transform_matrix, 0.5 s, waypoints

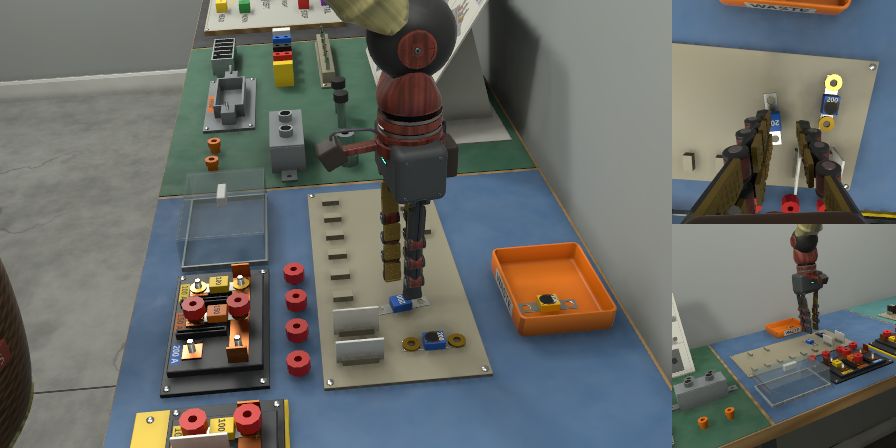R 660 128 65, 0 -1 -100, 35 -94 1, 25. Camera 696 -511 583, -15 81 -57, 99 15 -4
matrix: 0.937 0.349 0.004 0.660 0.349 -0.937 -0.007 0.128 0.001 0.008 -1.000 0.065; gripper: 0.025

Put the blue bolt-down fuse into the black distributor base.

matrix: 0.922 0.386 0.001 0.652 0.386 -0.922 -0.002 0.139 0.000 0.002 -1.000 0.047
